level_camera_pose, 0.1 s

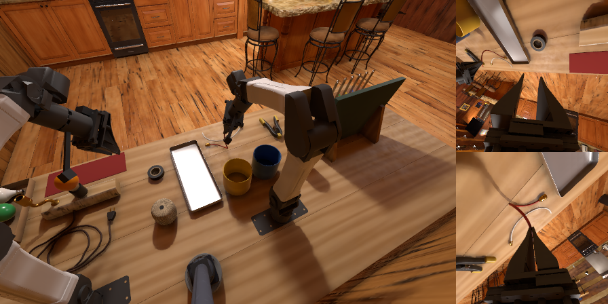R -12 529 548, -35 87 35, -93 -38 2, 3. L -342 423 351, 32 86 40, -95 28 15, 30. Camera 641, 0 77 64, 100 0 0
R497632387465587535407462502003 L415606338532586540405528515030

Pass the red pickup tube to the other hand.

R491625388455580539411459481000 L419600340540580545409530528030
